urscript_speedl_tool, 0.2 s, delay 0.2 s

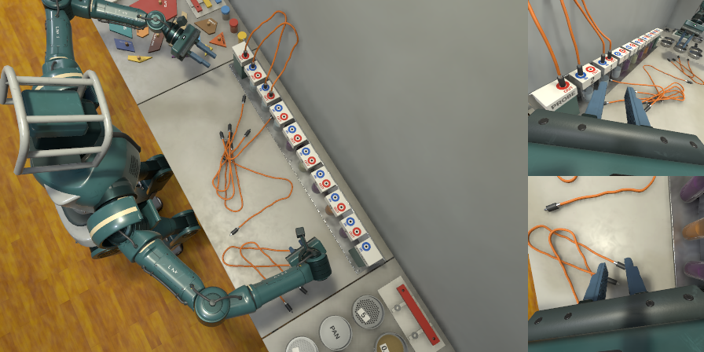R 156 1302 155, -16 92 36, 81 -8 58, 28. L -139 1213 777, 83 32 -46, -50 5 -87, 30. Base. Camera 1429, 4 96 29, 100 -4 0

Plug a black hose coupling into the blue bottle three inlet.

speedl(in_tool([-0.236, -0.116, 0.040, 0.23, -0.70, -0.48]), a=5) # right
rq_move(191) # right
speedl(in_tool([0.044, 0.070, -0.106, -0.53, 0.23, 0.10]), a=5) # left
rq_move(186) # left
set_base([0.000, 0.000, 0.00])
